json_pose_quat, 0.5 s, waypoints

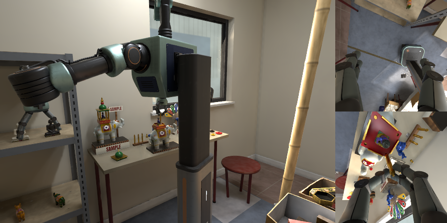R 403 -390 278, 29 -20 -94, 94 24 24, 2, tips 0 -10 146, 12 11 147, -12 6 146. L 406 448 339, 1 0 -100, 0 -100 0, 126, tips 0 75 145, 12 -74 147, -12 -74 147. Base. Camera -504 744 550, 59 -79 -17, -81 -59 -2
{"right": {"position": [0.403, -0.390, 0.278], "rotation": [0.178, 0.615, 0.768, 0.011], "gripper": 0.002, "thumb": [0.000, -0.010, 0.146], "index": [0.012, 0.011, 0.147], "middle": [-0.012, 0.006, 0.146]}, "left": {"position": [0.406, 0.448, 0.339], "rotation": [0.002, 1.000, 0.001, 0.004], "gripper": 0.126, "thumb": [0.000, 0.075, 0.145], "index": [0.012, -0.074, 0.147], "middle": [-0.012, -0.074, 0.147]}, "base": [0.000, 0.000, 0.000]}

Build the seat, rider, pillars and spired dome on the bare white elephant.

{"right": {"position": [0.405, -0.386, 0.268], "rotation": [0.183, 0.612, 0.769, -0.004], "gripper": 0.000, "thumb": [0.000, -0.007, 0.144], "index": [0.012, 0.005, 0.144], "middle": [-0.012, 0.005, 0.146]}}
